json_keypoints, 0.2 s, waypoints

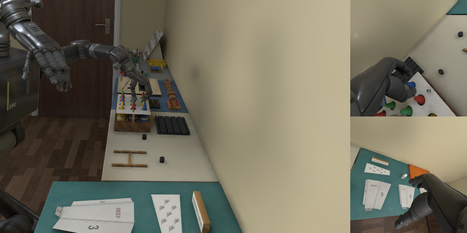R 400 -320 435, 0 0 -100, 99 -15 0, 96, tips 15 -12 123, 21 106 124, 4 106 125, -13 107 122, -28 104 102. L 454 385 168, 5 1 -100, -100 -6 -5, 29, tips 15 -25 124, 24 -69 125, 6 -69 125, -10 -40 65, -21 -39 60. Base. Camera 819 -1018 680, -12 92 -38, 98 17 10
{"right": {"points": [399.9, -320.6, 554.9, 342.7, -311.6, 434.8, 457.4, -329.1, 434.9], "thumb": [15.0, -12.0, 123.1], "index": [21.1, 105.6, 124.2], "middle": [4.0, 106.3, 125.3], "ring": [-12.5, 106.7, 121.6], "little": [-28.1, 104.4, 102.2]}, "left": {"points": [448.2, 383.6, 288.1, 429.7, 383.6, 167.0, 478.8, 386.8, 169.5], "thumb": [14.9, -24.5, 124.4], "index": [23.9, -68.5, 125.3], "middle": [6.5, -68.9, 125.4], "ring": [-9.7, -40.0, 65.4], "little": [-21.5, -39.3, 59.5]}, "base": [0.0, 0.0, 0.000]}

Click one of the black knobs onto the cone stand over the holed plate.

{"right": {"points": [400.3, -321.1, 554.7, 343.0, -312.0, 434.7, 457.7, -329.5, 434.7]}, "left": {"points": [493.9, 311.5, 228.2, 475.7, 312.7, 107.1, 524.9, 314.8, 109.7], "thumb": [14.2, -24.9, 124.4], "index": [23.9, -68.6, 125.3], "middle": [6.4, -68.1, 125.3], "ring": [-9.8, -40.2, 65.1], "little": [-21.4, -39.5, 58.8]}, "base": [0.0, -0.4, 0.000]}
